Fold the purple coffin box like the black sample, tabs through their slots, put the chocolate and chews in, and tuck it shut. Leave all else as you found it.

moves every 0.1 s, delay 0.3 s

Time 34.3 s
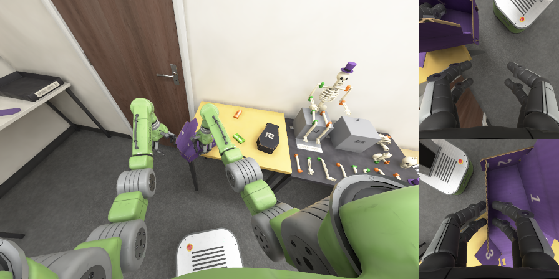C552 R491668359480596483434500575007t518489647i518512647m482512647r482488647e532612298 L446656358517598491436504423063t519539647i518461647m482461647r482539647e445615290

Rt500502499i500497499m500497499r500503499
R500500499t500507496i500489495m500490495r500510495
Rt500512494i500483491m500483491r500517491
Rt500513493i500481490m500481490r500519490
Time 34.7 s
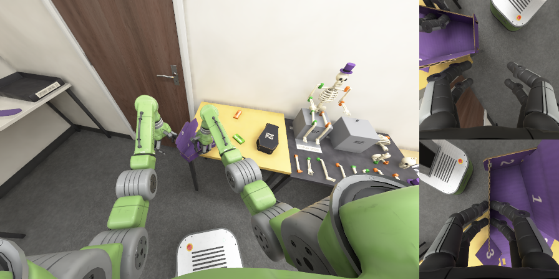C552 R490669359480597483434500575000t518493647i518508647m482507647r482492647e532613298 L448654356514598490435502424063t519539647i518461647m482461647r482539647e448611288

Rm500482490
L500499498
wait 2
R499498496501511500500
R497497494501522500500
R496497493500527500500
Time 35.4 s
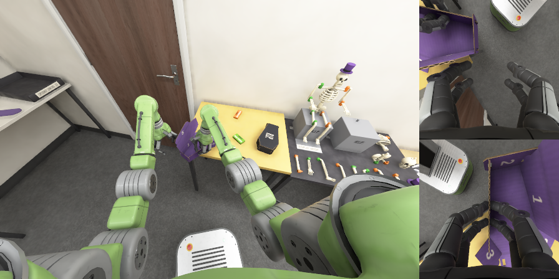C552 R490669359480597483434500575000t518495646i518507646m482506646r482493646e532613298 L448654356514598490435502424063t519539647i518461647m482461647r482539647e448611288

R495498494500527500500
R495499496500526500500
R495499498500527500500i500485491r500515491
R494499499500527500500e501507490 Li500501500
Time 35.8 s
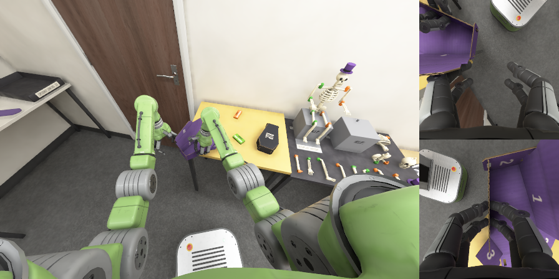C552 R489668358477597489456500590000t518494646i518506646m482506646r482494646e533615293 L448654356514598490435502424063t519539647i518461647m482461647r482539647e448611288

R494499499500527500500 Li500501500
R494499500500527500500
R495500501500526500500
R496500502500526500500
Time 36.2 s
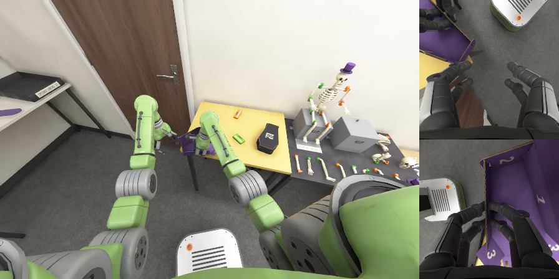C552 R486667357474597500500500600000t518493646i518506645m482506646r482493646e534617286 L448653356514598490435502424063t519539647i518461647m482461647r482539647e448610288

R496500503500526500500
R497499504500527500500
R497499505501527500500
R498499506501526500500
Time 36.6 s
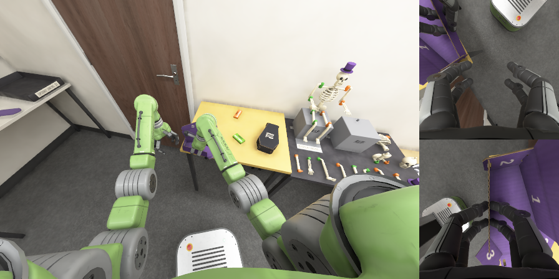C552 R484667358476597509534500594000t518494646i518507645m482506646r482493645e534617284 L448653356514598490435502424062t519539647i518461647m482461647r482539647e448610288

R499499507500526500500
R499499508500526500500
R500500508501526500500
R501499509501527500500
